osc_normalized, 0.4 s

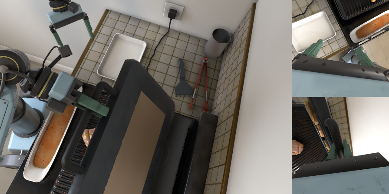R 574 -212 373, 85 -23 -48, 46 -13 88, 18. L 424 130 171, 30 -43 -85, -81 -59 1, 106. Camera 646 -389 883, 6 40 -92, 100 4 8

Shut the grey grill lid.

[-0.010, 0.003, -0.007, 0.000, 0.000, 0.000, 0.98, 0.000, 0.000, 0.000, 0.000, 0.000, 0.000, -0.92]
